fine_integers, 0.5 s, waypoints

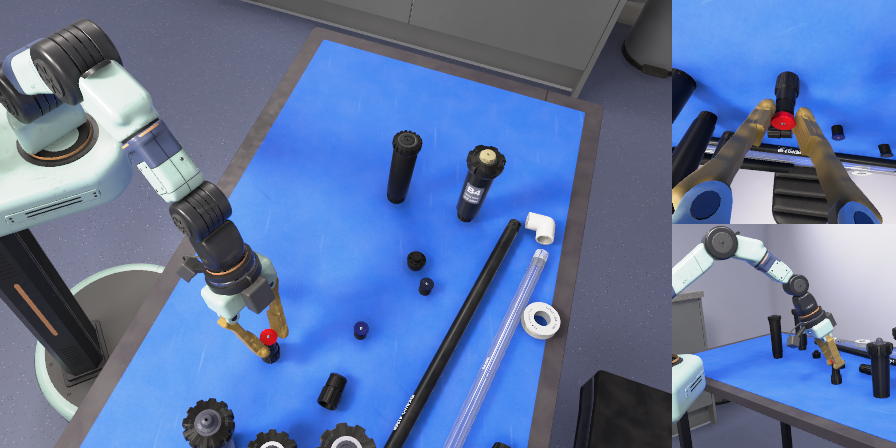R 239 -395 61, 17 -37 -91, 91 41 0, 20. Camera 149 -726 828, 27 50 -82, 91 -42 5
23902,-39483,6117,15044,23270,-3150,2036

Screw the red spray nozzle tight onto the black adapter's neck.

23914,-39564,5110,15051,23278,-3150,0
